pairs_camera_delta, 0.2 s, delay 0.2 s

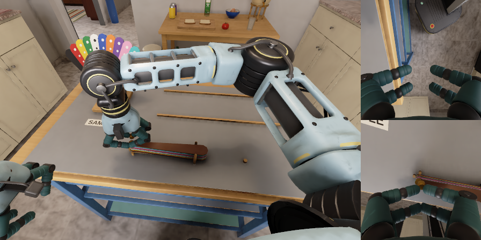R -138 65 460, 1 67 74, 99 -12 10, 4, tips 19 -9 109, 19 11 109, -19 5 107, -19 -6 107. L -304 177 342, 0 67 74, -11 73 -67, 28, tips 19 22 109, 19 -22 108, -19 -22 109, -19 23 109. Head -24 48. Camera 459, 0 -67 -74

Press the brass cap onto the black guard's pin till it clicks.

R: position x=-7 y=+8 z=+0 rotation rx=-0.3 ry=-0.3 rz=+0.4 grip=-4 thumb thumb_x=+0 thumb_y=+3 thumb_z=-2 index index_x=+0 index_y=-6 index_z=-4 middle middle_x=+0 middle_y=-1 middle_z=-1 ring ring_x=+0 ring_y=+1 ring_z=-1 | L: position x=+0 y=+0 z=+0 grip=+1 thumb thumb_x=+0 thumb_y=+0 thumb_z=+0 index index_x=+0 index_y=+0 index_z=+0 middle middle_x=+0 middle_y=+0 middle_z=+0 ring ring_x=+0 ring_y=+0 ring_z=+0
